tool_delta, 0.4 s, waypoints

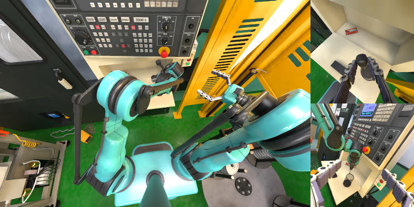R 243 489 373, -76 7 64, 62 -22 75, 116. L -1 688 549, -41 80 44, 62 -11 77, 33. Camera 1713, 0 89 45, 100 0 0

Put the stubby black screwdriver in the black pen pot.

R500500500500500500500 L492534496495510526468
